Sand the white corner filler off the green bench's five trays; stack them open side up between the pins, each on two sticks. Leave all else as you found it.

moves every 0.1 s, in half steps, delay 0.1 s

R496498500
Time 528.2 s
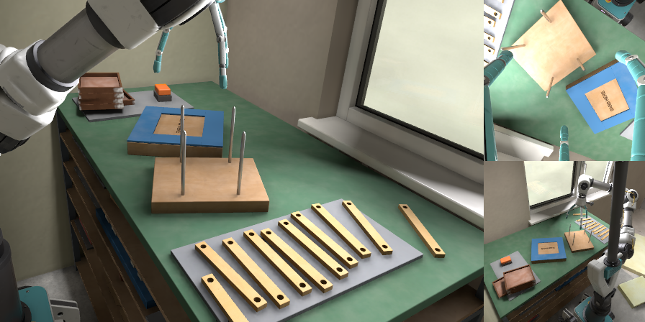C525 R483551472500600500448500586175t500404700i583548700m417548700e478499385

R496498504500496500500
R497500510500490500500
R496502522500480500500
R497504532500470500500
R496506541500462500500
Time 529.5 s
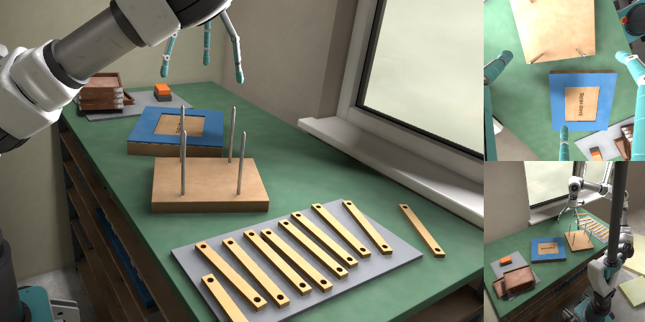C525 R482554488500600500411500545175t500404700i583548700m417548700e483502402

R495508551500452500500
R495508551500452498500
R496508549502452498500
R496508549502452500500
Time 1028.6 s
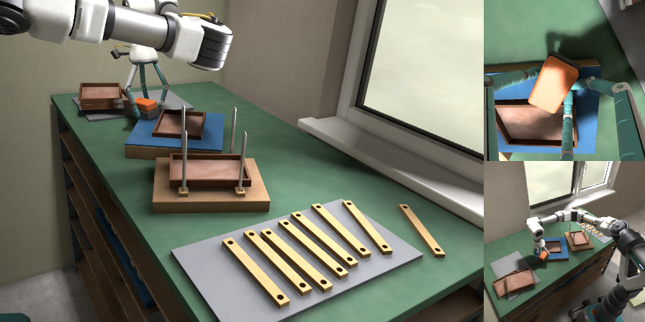C525 R438603546511599493556499583034t500454699i507510695m494511694e482536478

R496494430503476508500
R505494421503474508500
R503496442503482508500i496480495m500475495
R499498468500490504500
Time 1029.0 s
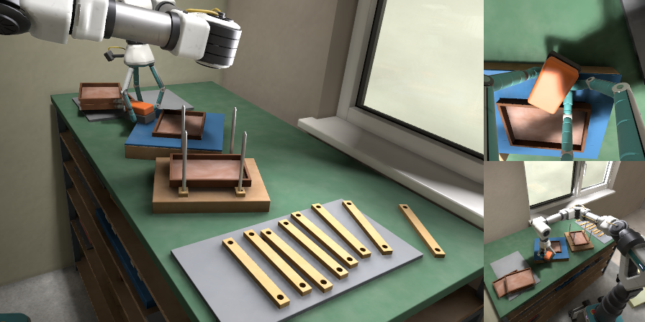C525 R437602536508600496545500589034t500454699i506510694m494511694e487533471

hold
hold
R498496498
hold
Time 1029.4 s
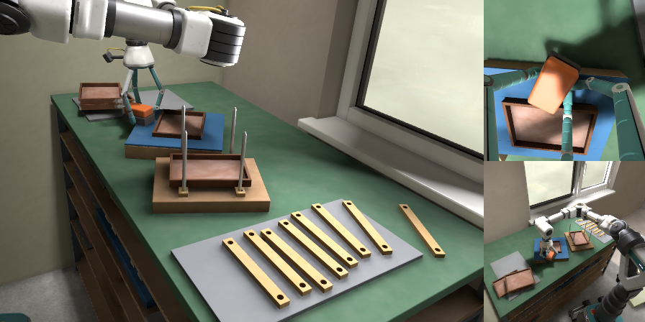C525 R437603533507600497542500591034t500454699i506510695m494511694e489531468

R500486498
R500468498
R506444497i497479494m501476494
R518418498500502500500
R546418500500506500500
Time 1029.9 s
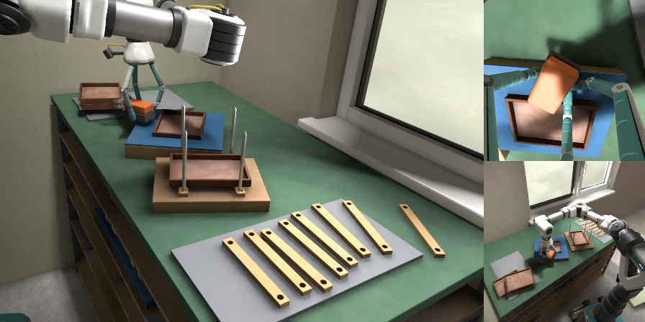C525 R437599533507600497542500591034t500454699i506510695m494511694e489530468

R583440503498512502500
R615468504498516502500
R631486506498520502500
R637492508498520500500
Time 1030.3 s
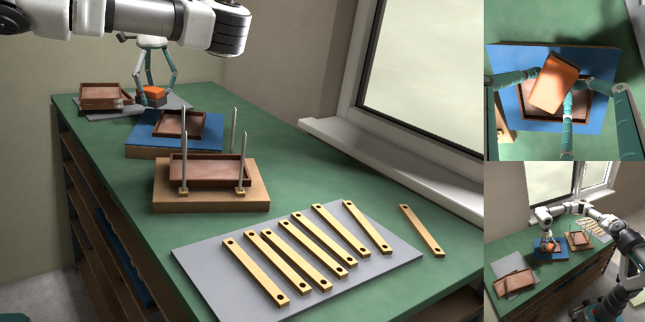C525 R449589534506600496547501588034t500454699i506510695m494511694e492524463

R637496508500520500500
R637496506500518500500
R639496506500518500500
R639498506500518500500
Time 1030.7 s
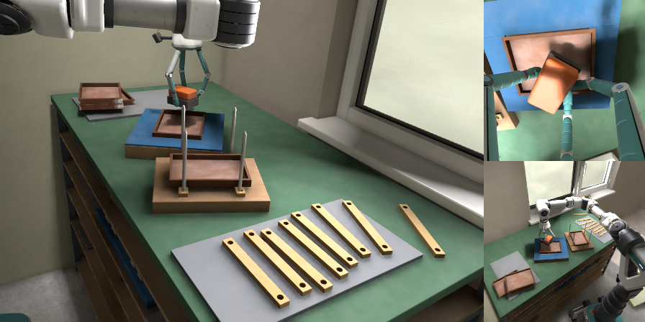C525 R471588535504600494557502582034t500454699i506510695m494511694e495518455

R637500508500520500500
R637504506498520500500i498479495
R637508506498520500500
R633518504498520500500
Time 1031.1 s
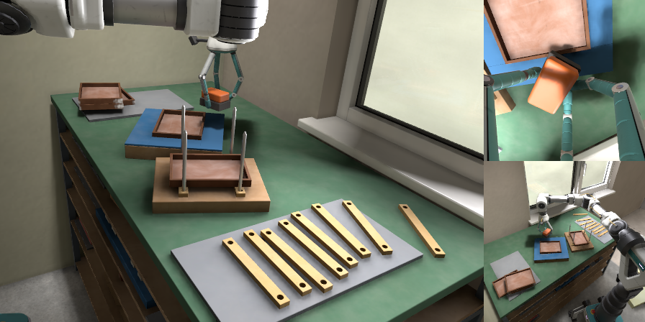C525 R494589537503600493565503576034t500454699i506510695m494511694e496516452

R631532504500518498500
R617552504500518498500
R595578504500514498500
R564594500500510498500
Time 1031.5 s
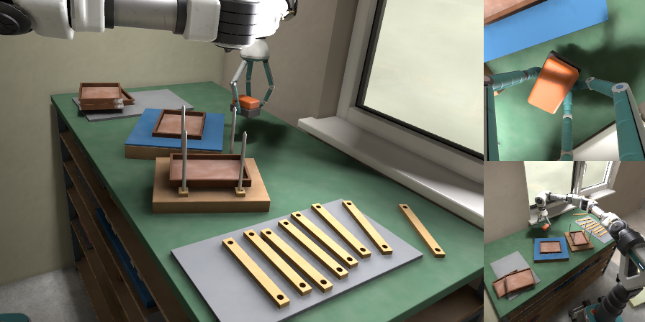C525 R516594538501600492573505568034t500454699i506510695m494511694e495520456

R534596499500506498500
R512582497
R502560496
R496538498
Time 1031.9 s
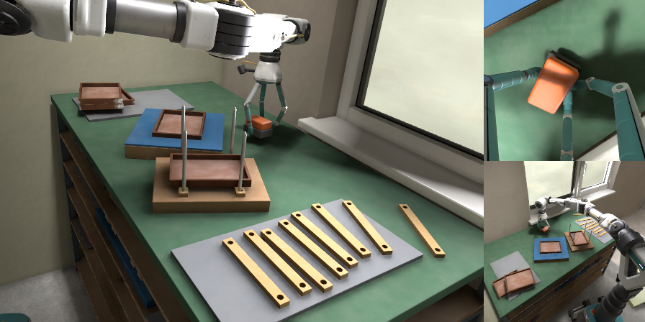C525 R525609538501600491576505564034t500454699i506510695m494511694e493526460

R498518496
R498504498502500500500
hold
Ri499478495
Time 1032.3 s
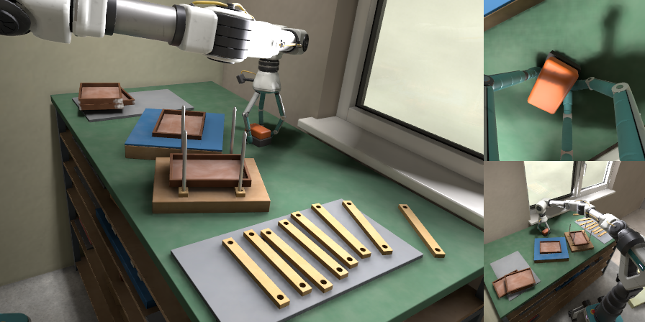C525 R525615539501600491576505564034t500454699i506510694m494510694e493528461

hold
Rt500529495i496490497m505488496
R496498496t500510499i500495499m500494499
Rt500499500i501500500m499500500
R495496494t500498500
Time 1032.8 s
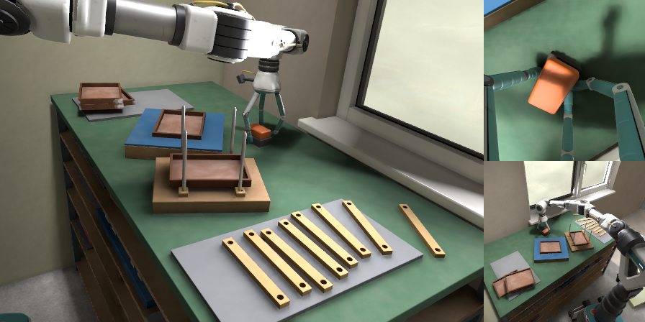C525 R525615539501600492576505564035t500454699i506511694m494512694e493527461

Rt500498500i502500500m498500500
R496494496t500498500i503500500m497500500
R498490496t500495500i509503501m490503501
R498486498t500489501i523509504m476509504
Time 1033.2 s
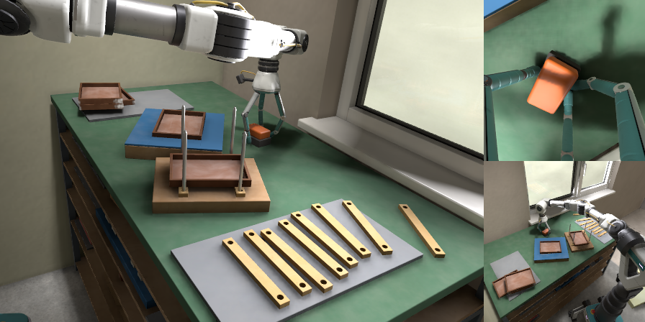C525 R525615538501600492576505564039t500450699i508512695m492512694e493527460

R498478496t500486500i532514504m468514504
R498468496t500491500i526511503m475511503
R498460496t500498500i515506501m486506501
R498466498t500503501m495501501
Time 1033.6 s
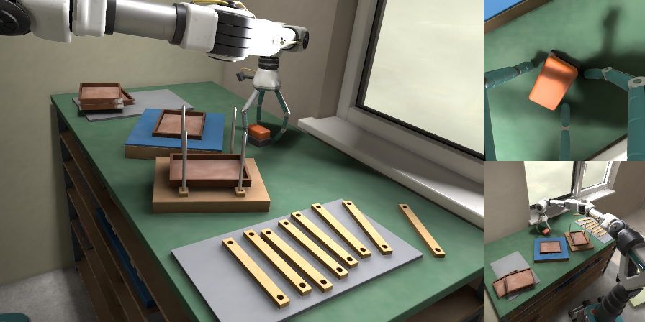C525 R525612538501600492576505564092t500436699i539525699m460525699e493526460

Rt500504500i503500500
Rt500504500m499500500
Rt500504500
Rt500504500
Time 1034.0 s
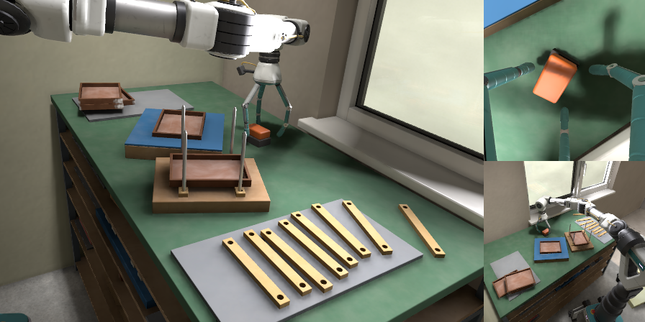C525 R525608538501600492576505564096t500440699i545526699m455526700e493525459

Rt500505500
Rt500505500
R496494496t500502500i497499500m502498500
R496476496t500506500i493496500m507495500
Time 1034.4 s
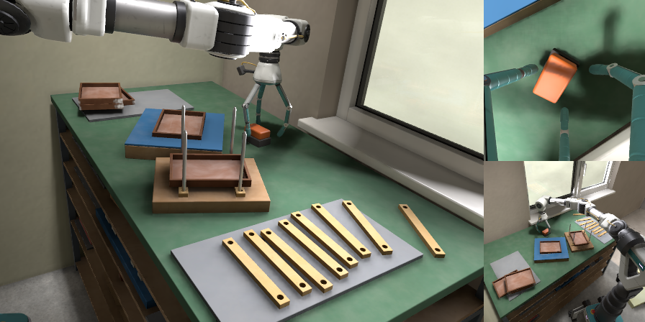C525 R525608538501600492576505564092t500446699i545526699m455526699e493525459

R497456494500502500500t500511500i489494500m510494500
R497438488502510500500t500512500i490494500m511494500
R494432478504520500500t500512500i490494500m510494500
R491446469506532499500t500497500i490494500m510494500
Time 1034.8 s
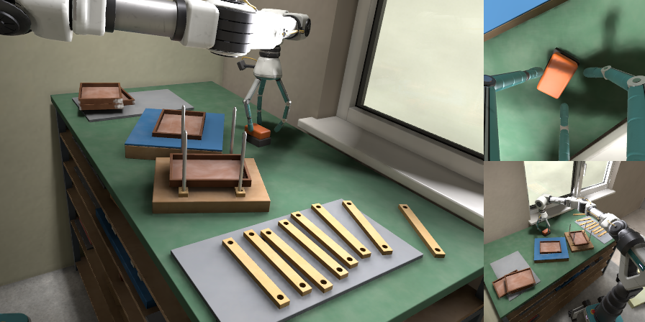C525 R525603538501600492577505563070t500457699i535520699m465520699e494523458

R490466461506542499500t500501500i499499500m501500500
R488484457508548499500t500510499i491495498m510495498
R488492457508550499500t500502500i498499500m502499500
R488494457508548499500t500503500i496498500m503498500
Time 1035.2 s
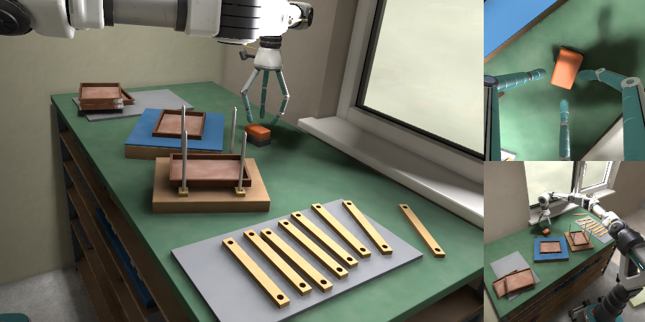C525 R523597533500600495589502546054t500463699i527516699m473516699e497516450

R488494459506544499500t500504500m500500501e506464457
R489496467506536499500t500510500e503472468
R492496475504526502500t500508498i489493497m512493497e502484478
R495498484502516502500t500518495i474485491m527485491
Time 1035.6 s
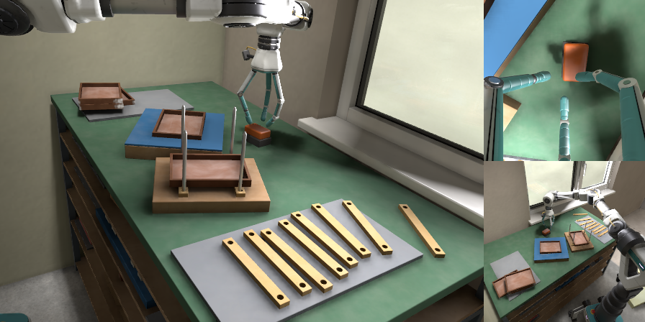C525 R522596527501600499598500522044t500470699i524514699m476514699e498507442

Rt500500501i501501501m500500501
Rt500496503i511507504m488507504
Rt500492503
hold
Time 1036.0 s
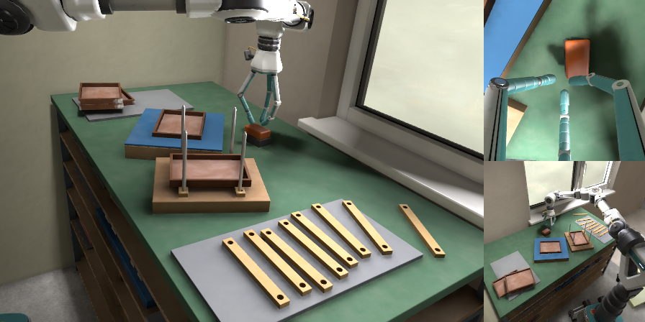C525 R521596525500600500599500515030t500475699i517510698m483510699e498505440

hold
B500500497
B500501487
R498496496 B499502472
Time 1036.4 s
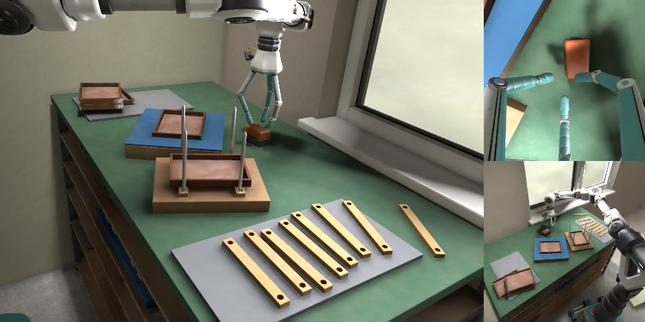C525 R522597525500600500599500515040t500474700i522513699m477513700e498505439

B498503458
B498503446
B498504436
B497504429
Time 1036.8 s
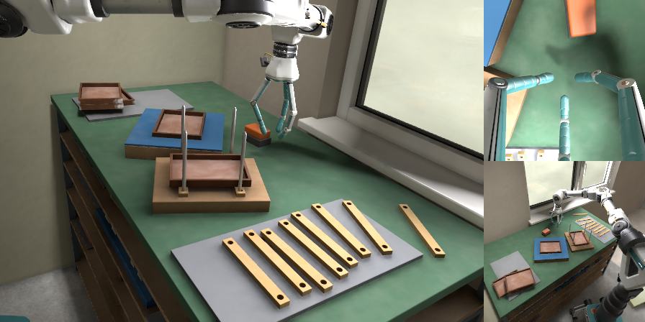C525 R532596504500600500600500503040t500474700i522513699m477513700e499505422

B497504426
B497504427
B497504430
R496496500500500498500 B497504436
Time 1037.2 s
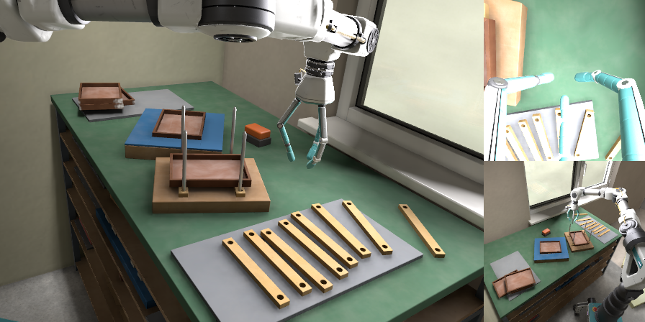C525 R546596463500600500598500482040t500474700i522513699m477513700e496505389

B498503446
B499503458
B499502471
B499501486
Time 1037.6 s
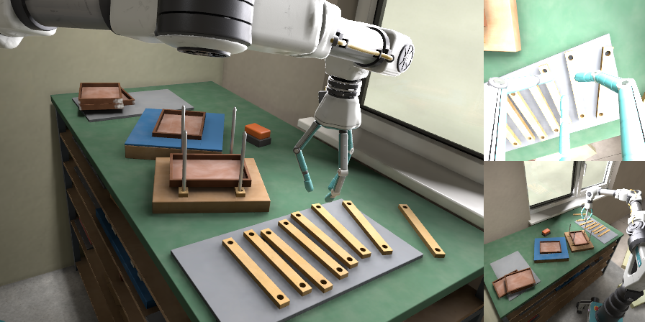C525 R550596430500600500594500466040t500474700i522513699m477513700e489505365

hold
hold
hold
hold
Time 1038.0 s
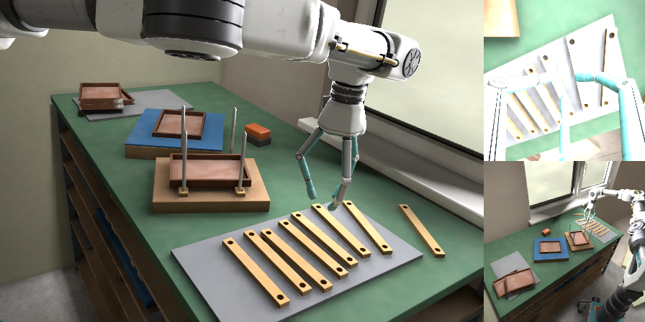C525 R551596425500600500593500464040t500474700i522513699m477513700e488505362

R493496495500506500500
R489498491500514500500
R480498484500526500500
R476498478500536500500
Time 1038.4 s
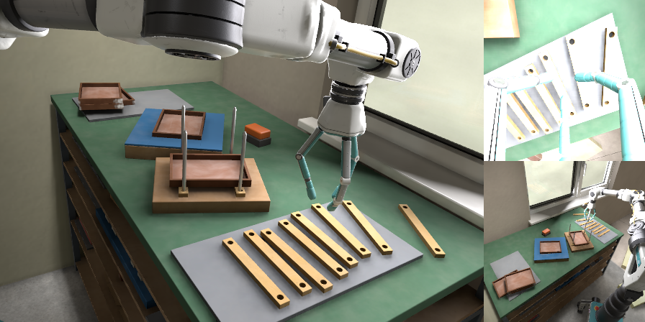C525 R550597424500600500592500461040t500474700i522513699m477513700e488504361

R471498472500542500500
R469500473500546500500
R469500471500548500500
R469500471502550500500
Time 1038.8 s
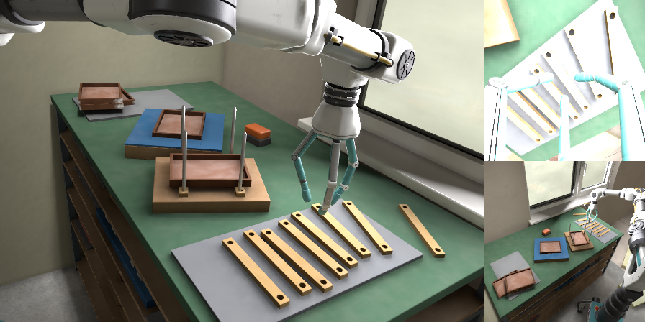C525 R546597421500600500582500442040t500474700i522513699m477513700e485500358

R469500469502550500500
R469500471502550500500
R467500471500550500500
R469500471500550500500
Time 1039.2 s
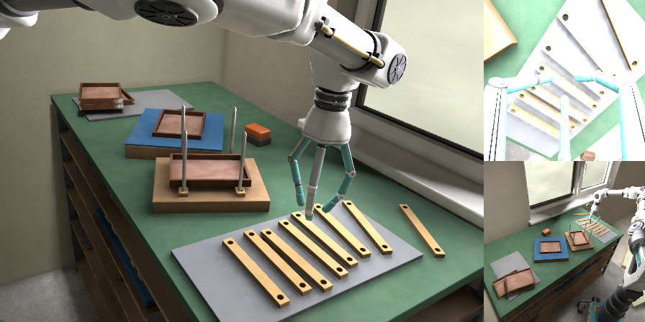C525 R542597416501600500562500421040t500474700i522513699m477513700e482494354

R469500469500548500500
R467500471500548500500
R467500471500548500500
R469500471500550500500e484486483
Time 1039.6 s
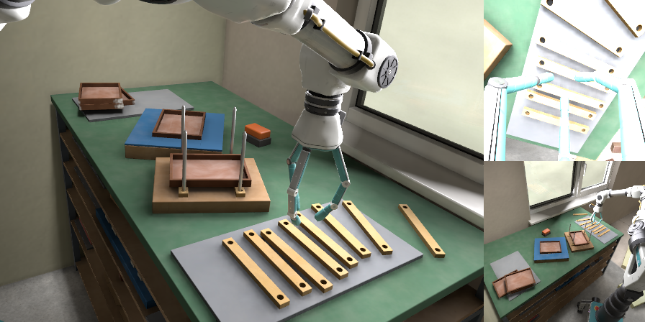C525 R537598411501600500538500407040t500474700i522513699m477513700e479489351

R469500471500550500500
R469500471500550502500
R469500471500548502500
R467500471500548500500
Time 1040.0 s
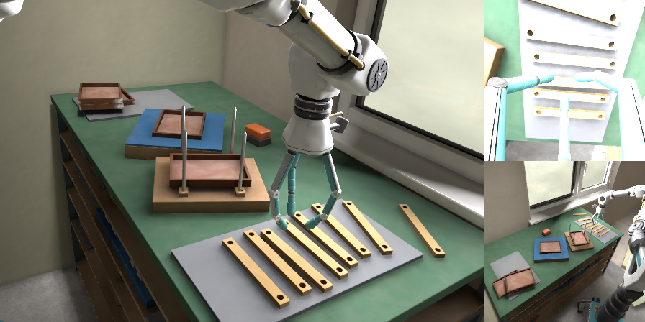C525 R532598406501600500510500400040t500474700i522513699m477513700e476485348

R469500469500548500500
R467500471502550500500
R469500471502550500500
R469502471500550500500
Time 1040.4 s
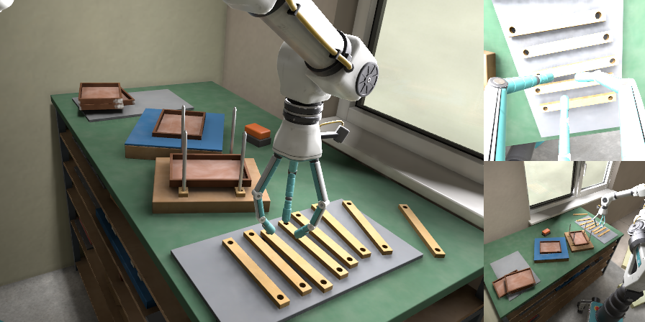C525 R528599402501600500482500402040t500474700i522513699m477513700e472480346

R469500471500548500500
R469500471500548500500
R469500471500548500500
R469500471500550500500
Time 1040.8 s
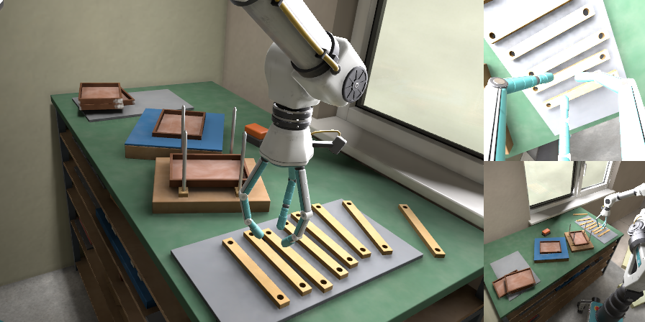C525 R523600397501600500455500410040t500474700i522513699m477513700e469476344

R467502471500550500500
R469500471500550500500
R469500473500546500500
R474500474500542500500
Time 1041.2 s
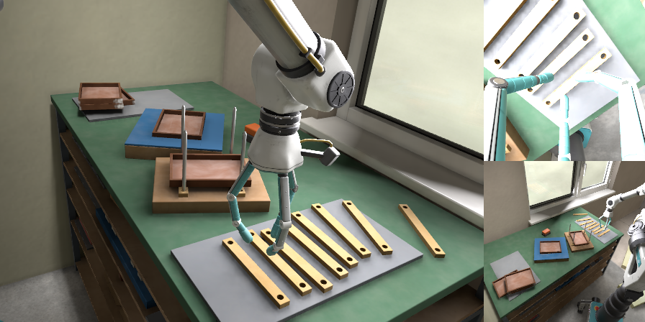C525 R518600392501600500432501427040t500474700i522513699m477513700e465471344

R478500480500534500500e491496493
R482500484500526500500
R489498491500516500500
hold
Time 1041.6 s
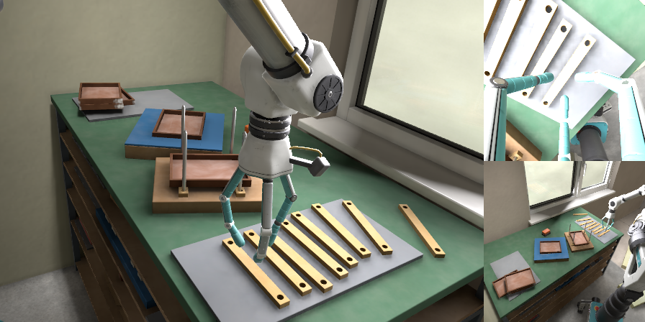C525 R515601388501600500418501443040t500474700i522513699m477513700e463468343

hold
hold
R496512500
R494528501500502502500
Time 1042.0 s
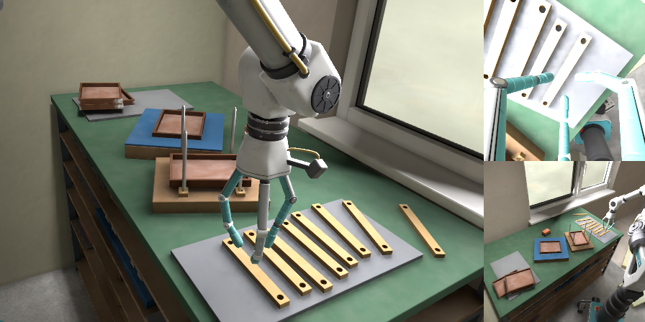C525 R514601388501600500416500446040t500474700i522513699m477513700e462468343

R494544501
R496552500
R496546500
R496536500
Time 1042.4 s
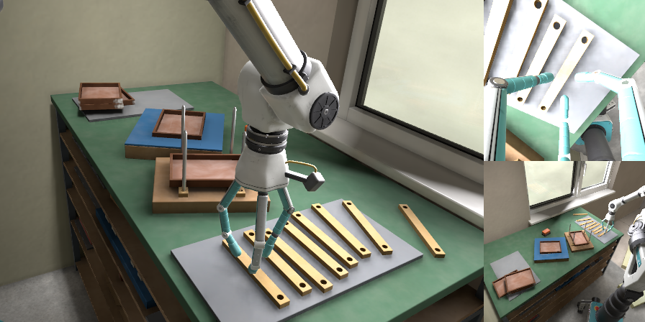C525 R514607388500600500416500446040t500474700i522513699m477513700e465471344

R498520500
hold
hold
hold
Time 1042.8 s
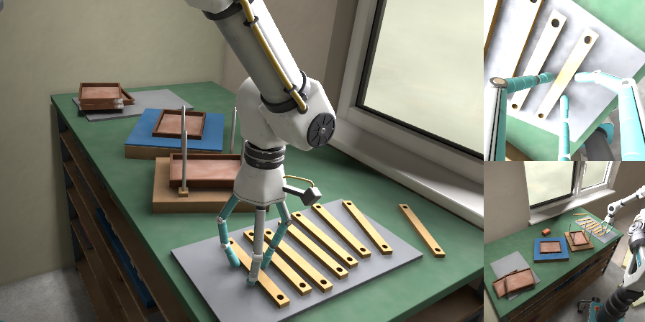C525 R513612388500600500416500446040t500474700i522513699m477513700e468473345

Rt500503500i498498500m503498500
Rt500508500i493496500m507495500
Rt500512500i490494500m510494500
Rt500504499i494497499m506497499
Rt500506498i493495497m508495497
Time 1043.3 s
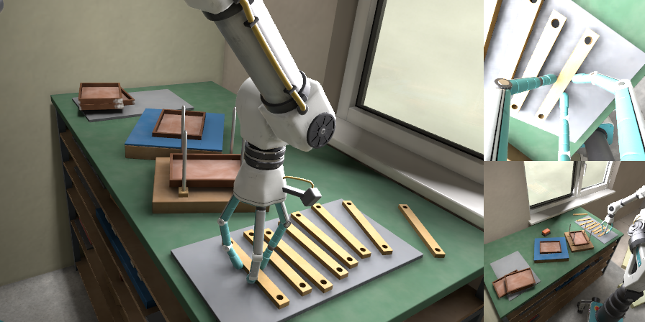C525 R513612388500600500416500446026t500480700i516510700m483510700e468473345

Rt500506497i495495497m505494497
Rt500510497i495494498m505494498
Rt500510498i497494499m503494499
hold
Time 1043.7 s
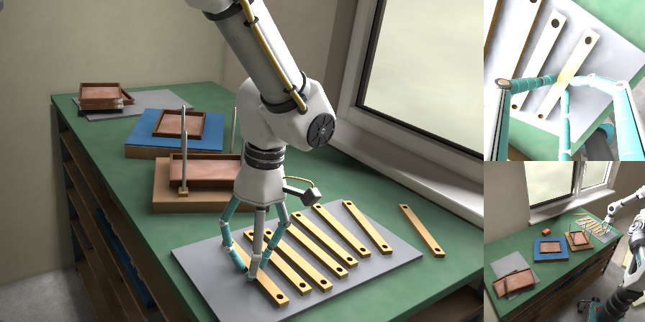C525 R513612388500600500416500446021t500480699i512509698m488509698e468473345

hold
Rt500509498i498493499m502493499
hold
hold
R498478500
